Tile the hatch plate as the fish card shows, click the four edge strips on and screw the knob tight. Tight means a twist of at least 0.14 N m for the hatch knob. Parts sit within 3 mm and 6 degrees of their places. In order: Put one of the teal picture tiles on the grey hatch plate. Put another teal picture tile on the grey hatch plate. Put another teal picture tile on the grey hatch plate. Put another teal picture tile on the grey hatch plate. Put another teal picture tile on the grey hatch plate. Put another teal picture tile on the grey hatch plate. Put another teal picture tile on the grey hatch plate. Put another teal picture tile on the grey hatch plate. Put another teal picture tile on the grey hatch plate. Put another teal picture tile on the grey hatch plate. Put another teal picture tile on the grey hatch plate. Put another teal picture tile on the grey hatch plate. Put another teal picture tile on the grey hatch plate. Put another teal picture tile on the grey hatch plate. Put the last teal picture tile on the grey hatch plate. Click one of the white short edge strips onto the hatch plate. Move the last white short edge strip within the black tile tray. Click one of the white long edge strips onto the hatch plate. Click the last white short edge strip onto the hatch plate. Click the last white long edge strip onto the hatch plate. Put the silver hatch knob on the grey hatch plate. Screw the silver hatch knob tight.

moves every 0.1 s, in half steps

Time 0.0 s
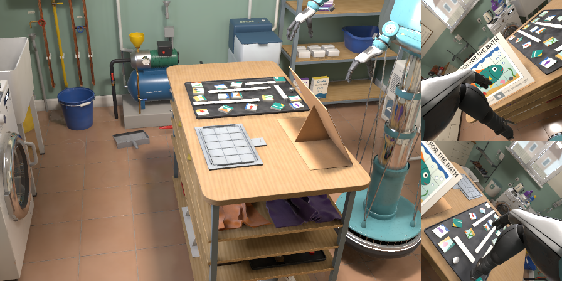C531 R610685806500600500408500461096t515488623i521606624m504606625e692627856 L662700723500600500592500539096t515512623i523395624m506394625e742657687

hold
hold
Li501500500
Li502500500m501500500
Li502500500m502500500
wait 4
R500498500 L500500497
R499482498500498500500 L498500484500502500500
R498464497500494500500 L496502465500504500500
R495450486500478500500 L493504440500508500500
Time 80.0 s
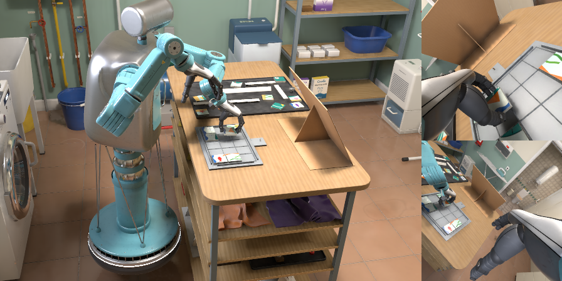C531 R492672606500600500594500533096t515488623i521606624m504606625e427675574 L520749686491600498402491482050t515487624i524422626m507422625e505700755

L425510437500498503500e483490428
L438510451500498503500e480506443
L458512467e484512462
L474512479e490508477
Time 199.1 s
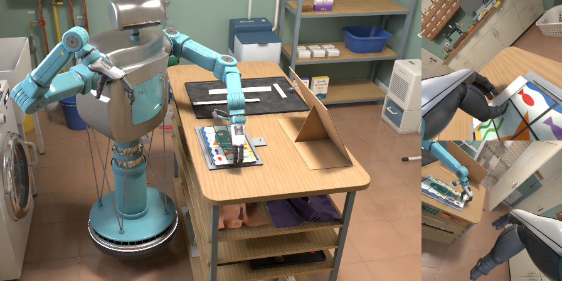C531 R422672603500600500598500480096t515488623i521606624m504606625e349675609 L527754639500600500482500598026t515474624i524432625m506432625e517698735

L500488500i500499500
L500494500
hold
Li500499500
hold
Lt500496501i500506500m500505500
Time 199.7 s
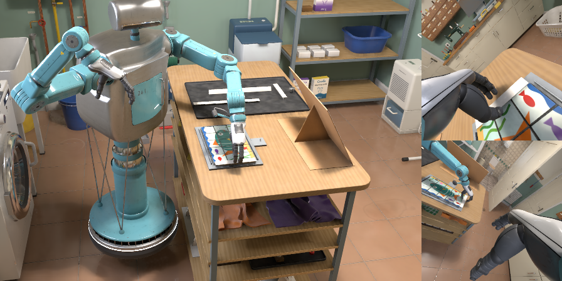C531 R422672603500600500598500480096t515488623i521606624m504606625e349675609 L527752639500600499482501598029t515475624i524431625m506431625e517697735

L502498499t500490501i500512500m500511500
L500498497501500502500t500489500m500511500
L499500498t500496499i499502499m500502499
Lt501493498i499504499m500503499
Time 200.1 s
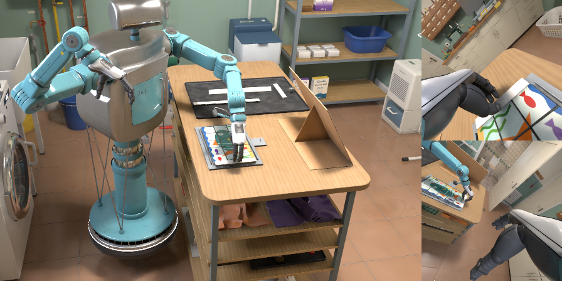C531 R422672603500600500598500480096t515488623i521606624m504606625e349675609 L527752639500600500482500598009t515466624i524441625m506441625e517697735

L500504500t500499500i499500500m501500500
Lt500498500i500502500m500502500
L500504500t500496499i500503499m500503499
Lt501492497i500505498m499505498
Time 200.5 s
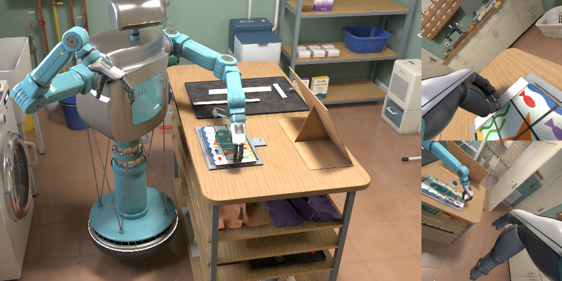C531 R422672603500600500598500480096t515488623i521606624m504606625e349675609 L527752639500600500482500598004t515463624i523443625m506443625e517697735

L500504500t500501501i500500501m500500501
L500506500t500502501i500498501m500499501
L500510500t500499500i500499500m500501500
L500508500t500502501i500499501m500499501
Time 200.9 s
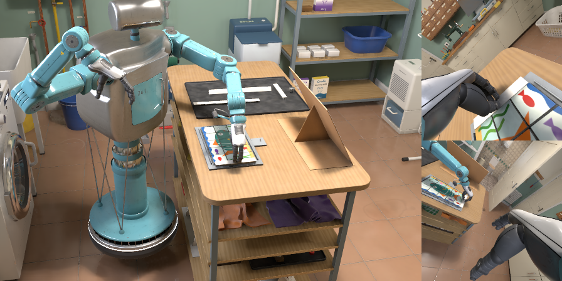C531 R421672603500600500598500480096t515488623i521606624m504606625e349675609 L527753639500600500482500598002t516461624i523444625m506444625e517698735

Lm500499501
Lt499503501
Li501498500
Lt499503501
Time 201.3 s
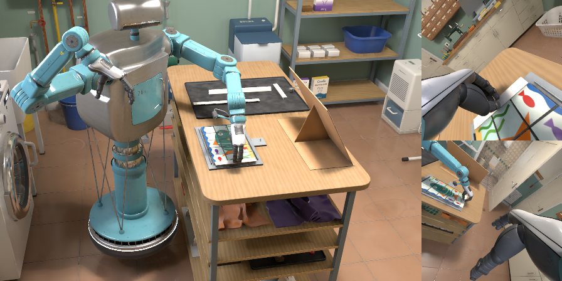C531 R421672603500600500598500480096t515488623i521606624m504606625e349675609 L527753639500600500482500598002t515462624i523445625m506444625e517698734

L501508502t499503501
L501514502t499504501i501498501m501498500
L501518502
L501524502i500497501
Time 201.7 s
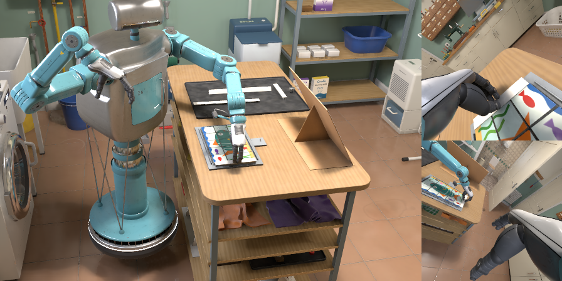C531 R421672603500600500598500480096t515488623i521606624m504606625e349675609 L527753639500600499482501598003t515462624i524445625m507443625e516698734

L501528502
L500530503m500499501
L501532504t500504501
hold
L501534504i501496501m499499501
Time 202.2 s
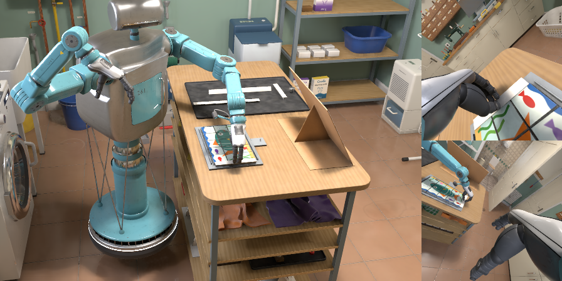C531 R421672604500600500598500480096t515488623i521606624m504606625e349675609 L527753639500600499482501598004t515463624i523444625m507443625e516698734

hold
hold
Li500501500m500499501
Li500503499
hold
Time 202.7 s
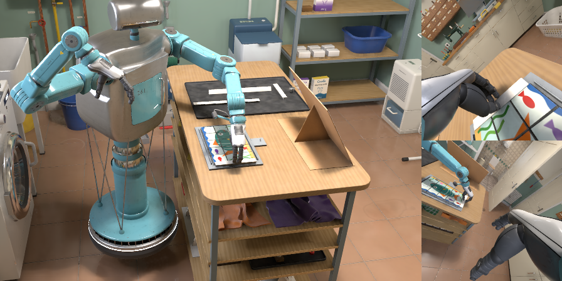C531 R421672604500600500598500480096t515488623i521606624m504606625e349675609 L527753639500600499482501598005t514463624i524443625m506443625e516699734

L502530503t502511502i500495500m500492501
L501522504t502518501i500488500m500484501
L501512504t502527500i499484500m500476500
L501502504t502532500i500485500m500484499
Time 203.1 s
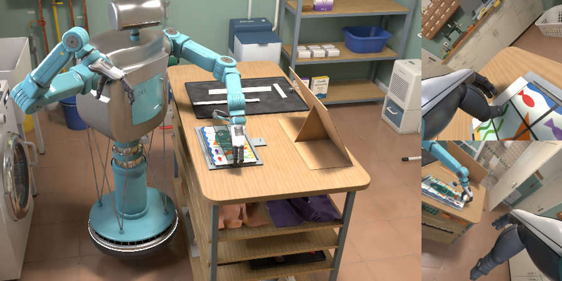C531 R422672603500600500598500480096t515488623i521606624m504606625e349675609 L527754639500600500482500598038t516479624i524429625m506424625e516699734

L500484503t501520500i500491500m500494500
L500474500t499504500m500501500
L507474512499496498500t499493500
L520480533499490498500t499492500e525482536
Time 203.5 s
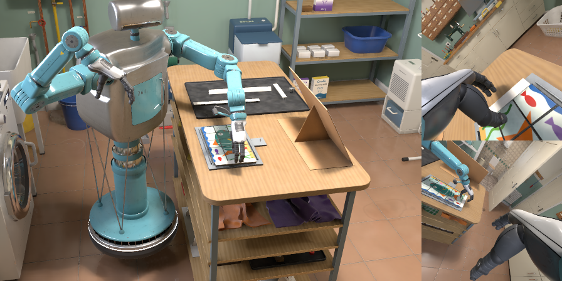C531 R421672603500600500598500480096t515488623i521606624m504606625e349675609 L528750641500600500480500598050t516488624i524423625m506422625e518697736

L536486561500480500500e535480564
L549490588500472500500
L558492607500468500500t500498500
L559494616501466502500
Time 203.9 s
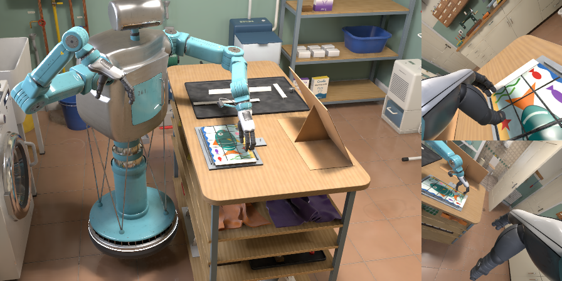C531 R422672603500600500598500481096t515488623i521606624m504606625e349675609 L539747660501600499461501592046t515484624i524423625m506423625e526694752

L559496618501466502500
L557498620501466502500e515490606
L557500620501468502500
L556498618500468500500
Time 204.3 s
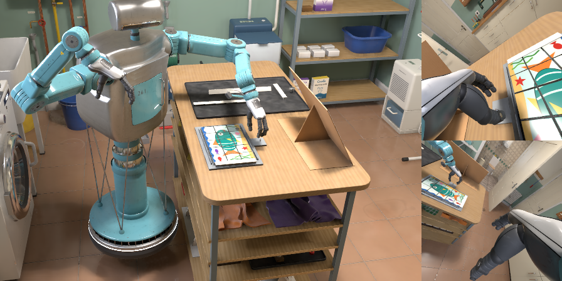C531 R421672603500600500598500481096t515488623i521606624m504606625e349675609 L551747685500600499440501580046t516484624i524423625m506423625e529693775

L555498619500468500500
L553498620503466500500
L551500622503466500500e482486589
L550500623501468502500
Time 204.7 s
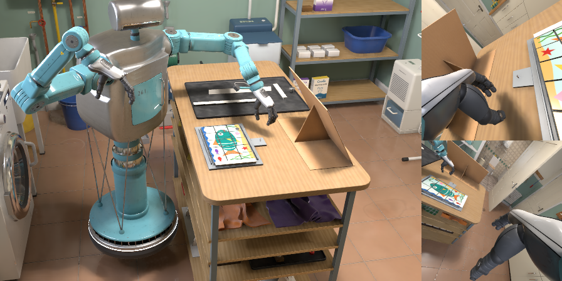C531 R422672603500600500598500481096t515488623i521606624m504606625e349675609 L562746710501600500422501563046t516484624i524423625m506423625e526691794

L550500623500468500500
L547500622500468500500
L545502624501468502500
L544500625501468502500
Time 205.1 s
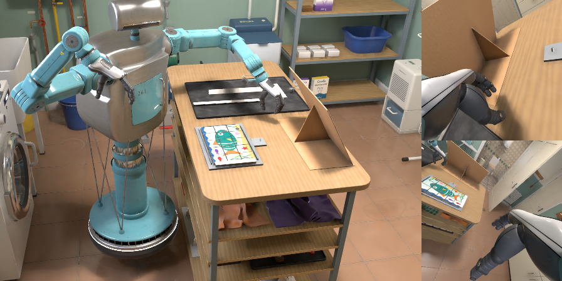C531 R421672603500600500598500480096t515488623i521606624m504606625e349675609 L571746736500600499410500544046t516484624i524423625m506423625e520690811

L542502626502468499500
L541502624502468499500
L539502626500468500500
L538502627501470502500
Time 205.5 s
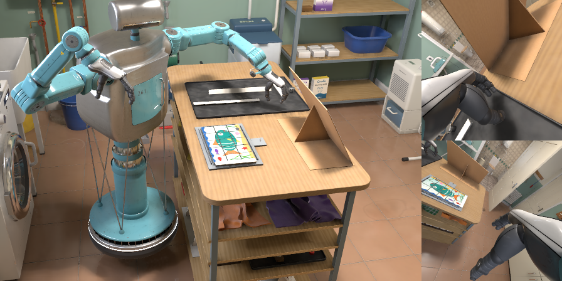C531 R422672603500600500598500480096t515488623i521606624m504606625e349675609 L580747762500600500402500522046t516484624i524423625m506423625e511688823

L536502628501470502500
L535502626500468500500
L533504628502468499500
L532506629502468499500
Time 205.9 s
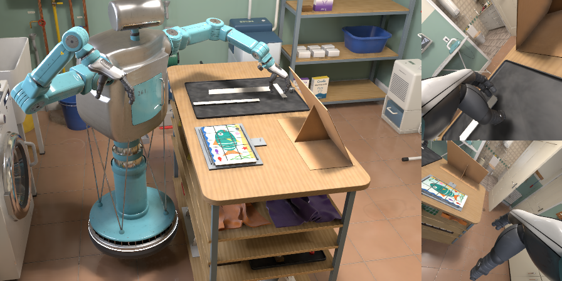C531 R421672603500600500598500480096t515488623i521606624m504606625e349675609 L587747789500600500400500499046t516484624i524423625m506423625e505686830

L526506618500470500500
L522506599500476500500
L515506574502482499500
L510508550502488499500
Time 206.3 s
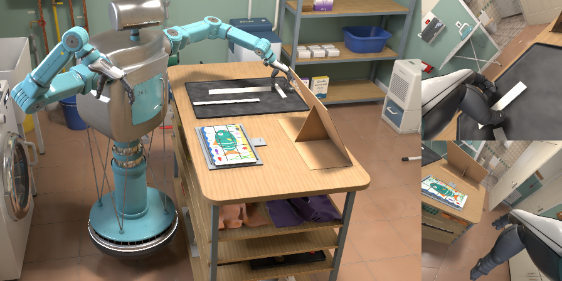C531 R422672603500600500598500480096t515488623i521606624m504606625e349675609 L591749808500600500401500483046t516484624i524423625m506423625e502685833

L506506528502492499500
L504504512
hold
hold
hold
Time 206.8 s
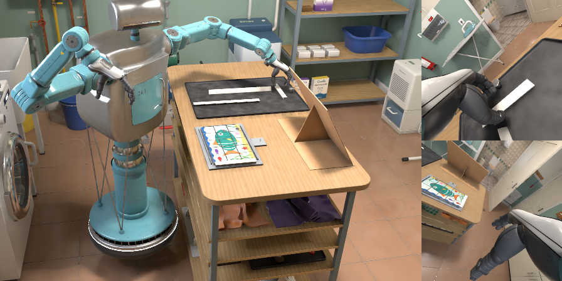C531 R422672603500600500598500480096t515488623i521606624m504606625e349675609 L592749810500600501402500481046t516484624i524423625m506423625e502685833

hold
L498524491498502501500t500498500i500503500m500503500
L499544486t500492500i500508500m500508500
L499542488t500489500i500512500m500512500
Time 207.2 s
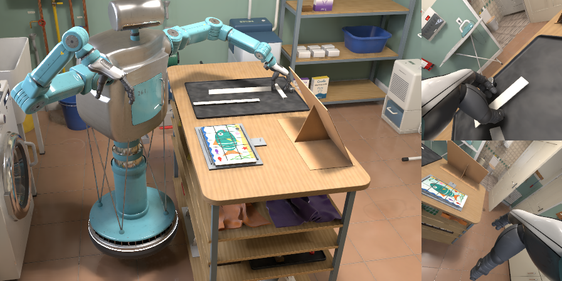C531 R422672603500600500598500480096t515488623i521606624m504606625e349675609 L592755809500600500402500482036t516479624i524428625m506428625e503686832

L499522496t500489500i500512500m500512500
L500508500t500490500i500505500m500505500
Lt499497500i500505500m500505500
L500498500t500500499i499502499m500501499
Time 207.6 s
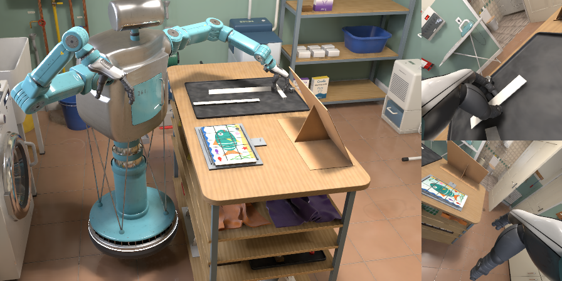C531 R421672603500600500598500480096t515488623i521606624m504606625e349675609 L592757808500600500402500482021t515472625i524436626m506436626e503686832

L500492500t500496498i499504498m500503498
L500484500t501490497i499504498m500504498
L500478497
L493476480500508500500
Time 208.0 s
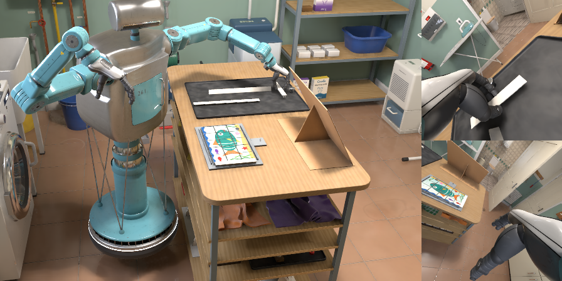C531 R422672603500600500598500480096t515488623i521606624m504606625e349675609 L592753808500600500402500482020t515472624i524437625m506437625e503686832

L483476460500516500500i499504499
L469478438500526500500
L458482421500532500500
L449488413500536500500
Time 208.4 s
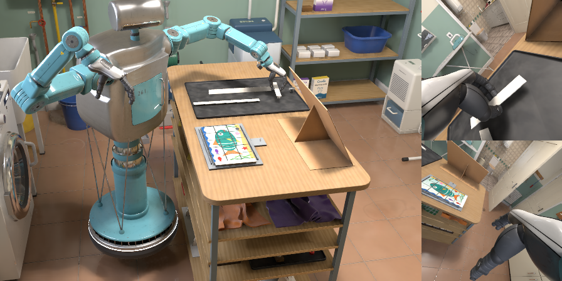C531 R421672603500600500598500480096t515488623i521606624m504606625e349675609 L584749794500600500400500502020t515472624i523437625m506437625e501684834

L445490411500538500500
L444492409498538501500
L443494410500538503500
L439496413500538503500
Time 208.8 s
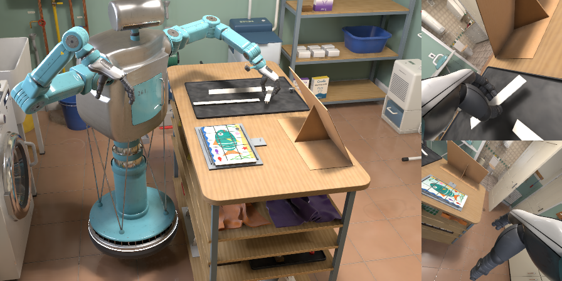C531 R422672603500600500598500480096t515488623i521606624m504606625e349675609 L573747776500600501404500529020t515472624i523437625m506437625e500684834

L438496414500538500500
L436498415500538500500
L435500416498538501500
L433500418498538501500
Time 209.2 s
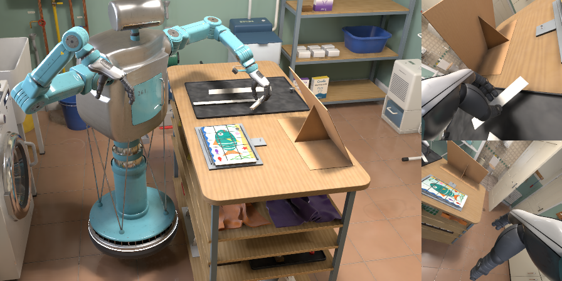C531 R422672603500600500598500480096t515488623i521606624m504606625e349675609 L559747758500600500416500554013t516467623i523439624m506439624e502685833

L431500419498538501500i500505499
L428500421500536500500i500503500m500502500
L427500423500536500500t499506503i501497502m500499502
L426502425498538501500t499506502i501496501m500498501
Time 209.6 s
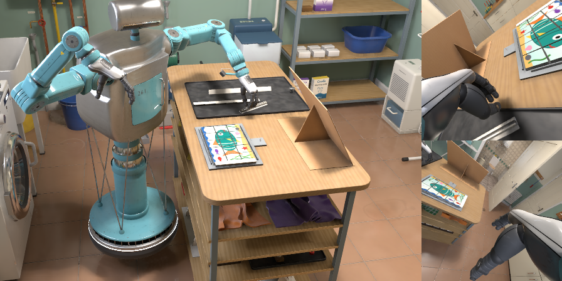C531 R422672603500600500598500480096t515488623i521606624m504606625e349675609 L544747741501600500433500574012t516467623i523440625m506440625e506687829

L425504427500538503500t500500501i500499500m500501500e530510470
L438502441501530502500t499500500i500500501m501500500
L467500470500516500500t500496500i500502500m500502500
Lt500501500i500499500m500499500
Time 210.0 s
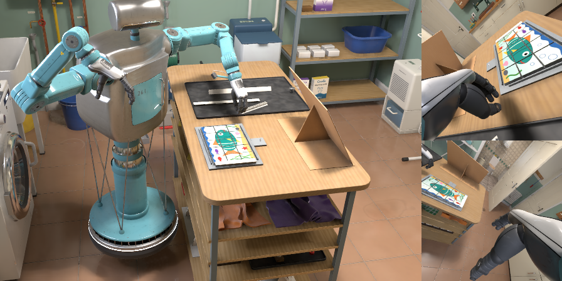C531 R422672603500600500598500480096t515488623i521606624m504606625e349675609 L534747732500600501447500585011t515466624i524440625m506440625e511689824

Li500500499
Li500499500
L500500500t500503501i500498501m500497501
L497498510500502500500t500508501i500492501m500492501
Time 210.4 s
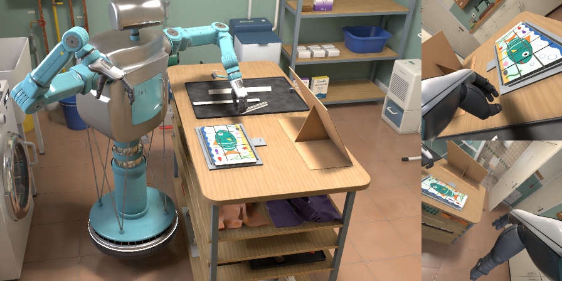C531 R422672603500600500598500480096t515488623i521606624m504606625e349675609 L534747732500600500447500585016t515469624i524438626m506438625e511689824

L494494525500508500500t500513500i500487500m500487500
L486492545500514500500t500513500i500487500m500487500
L481494564500518500500t500509500i500491500m500491500
L477500582500522500500
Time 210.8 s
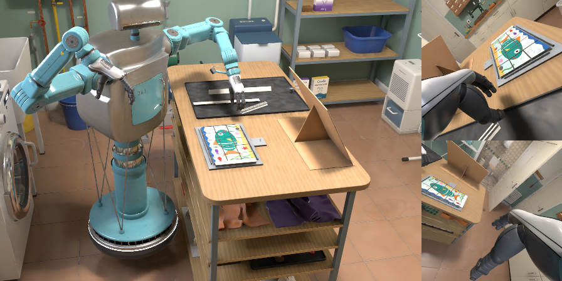C531 R422672603500600500598500480096t515488623i521606624m504606625e349675609 L531746743500600500456500590044t515482625i524424626m506423625e503686832

L474504595500526500500
L471508602500528500500
L473512603500528500500
L476516591501524502500e428476531
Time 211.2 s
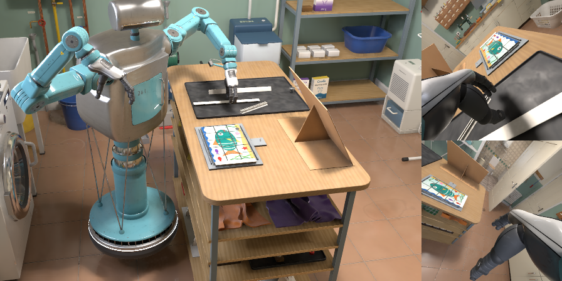C531 R421672603500600500598500480096t515488623i521606624m504606625e349675609 L525748764501600500474500597046t515483625i524423626m506423625e485677843

L480520573501520502500
L487524550500516500500
L492524529
L497516512501504502500
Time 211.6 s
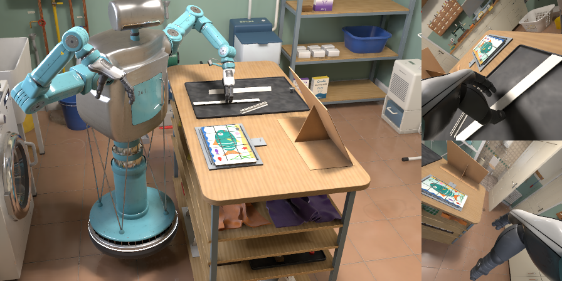C531 R422672603500600500598500480096t515488623i521606624m504606625e349675609 L522753773501600500483500598046t515483625i524423626m506423625e478675846

L498506504501502502500
hold
L500500500
hold
L500502500t500494500i500504500m500504500
L500510500t500489500i500510500m500510500
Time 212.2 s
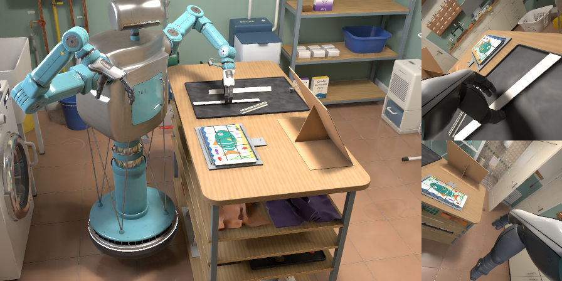C531 R422672603500600500598500480096t515488623i521606624m504606625e349675609 L522753773500600500483500599044t515482625i524424626m506424625e478675846

L500516500t500487500i500513500m500512500
L500518500t500489500i500512500m500512500
L501514502t500496499i500503499m500502499
L501508502t500494498i500503499m500502499
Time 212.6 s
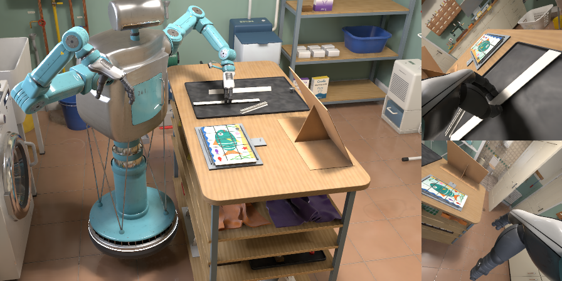C531 R422672603500600500598500480096t515488623i521606624m504606625e349675609 L522756773500600500483500599020t515471625i524436626m506436626e479676845

L498504501t501492497
L498498501t501491498i499505499m500504499
L500492500t501491498i499506499m500505499
L500486500t500491498i499506498m500505498
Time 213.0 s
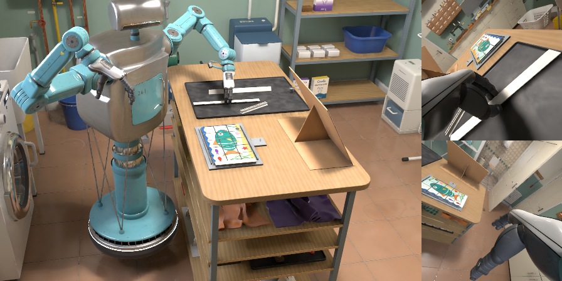C531 R422672603500600500598500480096t515488623i521606624m504606625e349675609 L522756773500600500483500599019t516469624i524436626m507436625e479676845

L501480494500498500500
L508476477500490500500t500495499i500502499m500502499
L515478454500482500500i500501500
L521482429500474500500t499506503i501498502m500499502
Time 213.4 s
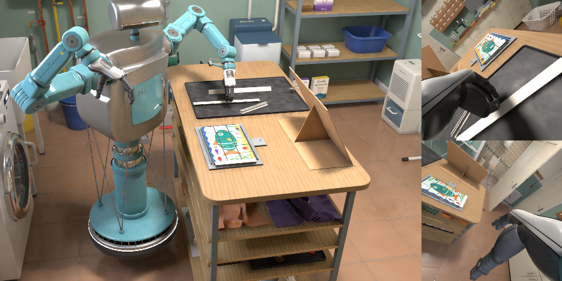C531 R421672603500600500598500480096t515488623i521606624m504606625e349675609 L524751768500600500477500597004t516460622i523441624m507440623e481675845

L528484414500466500500t500505501i500497501
L531486404500460500500t500506502i500498501
L532490403500458500500
L522494433499470498500
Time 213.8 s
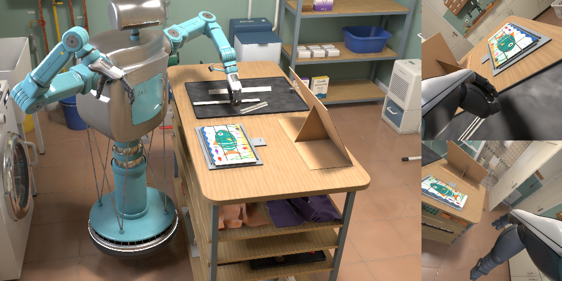C531 R422672603500600500598500480096t515488623i521606624m504606625e349675609 L530749750499600501453499588013t515467624i523439625m507439625e496682837

hold
hold
hold
L500500500
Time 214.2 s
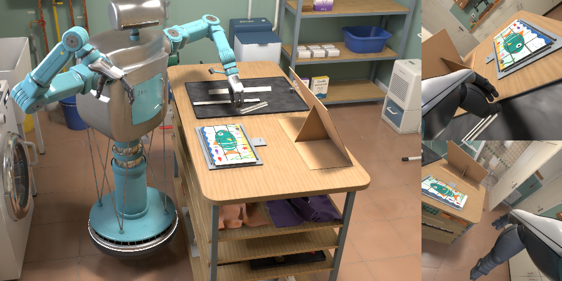C531 R421672603500600500598500480096t515488623i521606624m504606625e349675609 L531748746500600500448500585014t515468625i523439625m507439625e499684835

hold
hold
L498496507500504500500t500505500i500495500m500495500
L494492519500508500500t500511500i500489500m500489500
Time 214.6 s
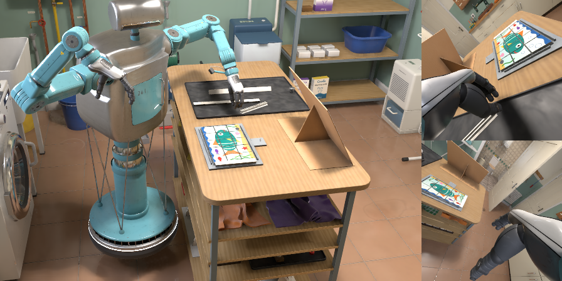C531 R422672603500600500598500480096t515488623i521606624m504606625e349675609 L531748747500600500449500586016t515469625i523438625m507438625e499683835

L489492538500516500500t500515500i500485500m500485500
L482494556498524501500
L477500572498530501500
L472508586501536502500
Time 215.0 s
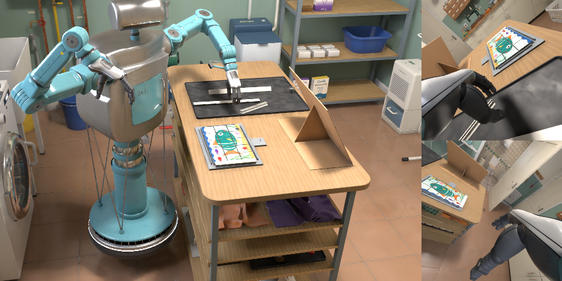C531 R422672603500600500598500480096t515488623i521606624m504606625e349675609 L527747757500600500463500593044t515483625i523423625m507423625e488677841

L474516582500534500500
L481522567500528500500
L486524545500518500500
L492524526500512500500
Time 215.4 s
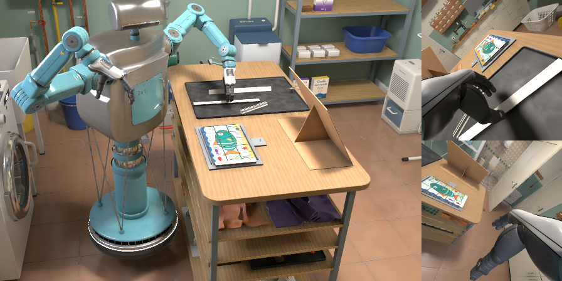C531 R422672603500600500598500480096t515488623i521606624m504606625e349675609 L523751772500600500481500598046t515483625i523423625m507423625e479673845

L496518511
hold
L500502500
hold
hold
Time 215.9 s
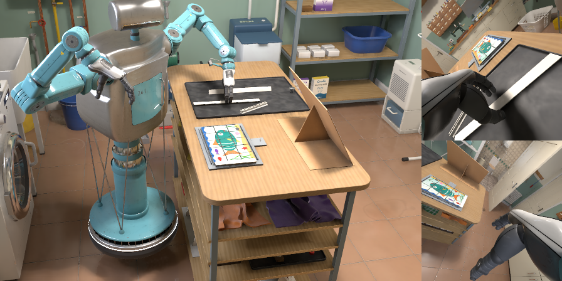C531 R422672603500600500598500480096t515488623i521606624m504606625e349675609 L522753773500600500484500599046t515483625i523423625m507423625e479673845

L500508500t500494500i500503500m500504500
L500516500501500502500t500489500i500509500m500509500
L498520501t500486500i500512500m500512500
L498516501t500489500i500512500m500512500
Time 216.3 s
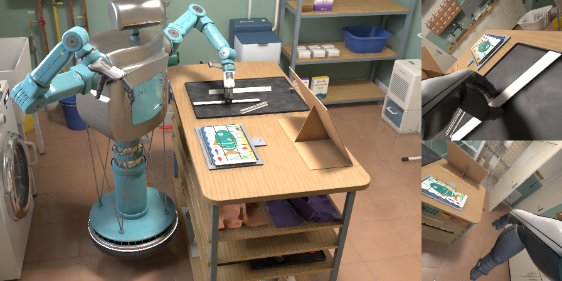C531 R422672603500600500598500480096t515488623i521606624m504606625e349675609 L522756773499600500484500599028t515474625i524431626m507431625e480674845

L500510500t500497499i500502499m500502499
Lt500494498i500502499m500502499
Lt501489497i499503499m499503498
Lt501490497
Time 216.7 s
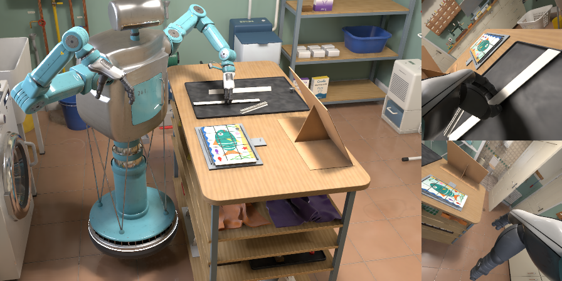C531 R422672603500600500598500480096t515488623i521606624m504606625e349675609 L522757773500600500484500599020t515470624i524434625m506434625e481674845

Li500504499m500505498
Li500505499
L500500500m500505499
L500498500
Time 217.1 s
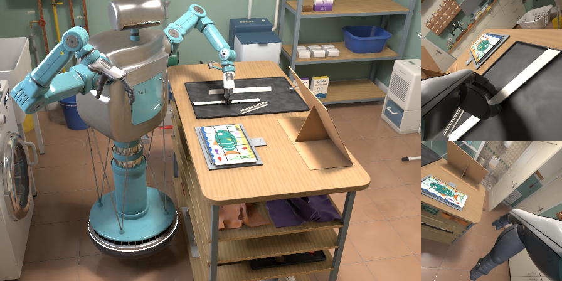C531 R422672603500600500598500480096t515488623i521606624m504606625e349675609 L522757773500600500484500599020t515469624i524435625m507435625e481674845

L500496500
L500490500e492504503
L500482500
L503476490500496500500
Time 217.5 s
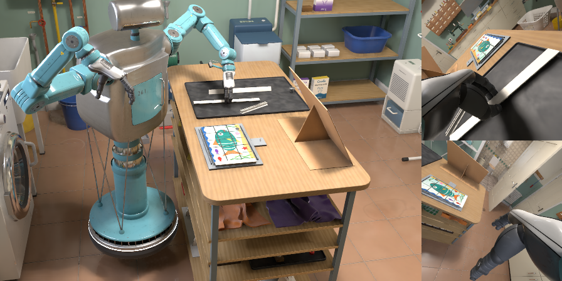C531 R422672603500600500598500480096t515488623i521606624m504606625e349675609 L522755773500600500484500599020t515469624i524435625m506435625e479674845

L508476471500488500500
L518478447502480499500
L523482425502472499500
L527486410500464500500
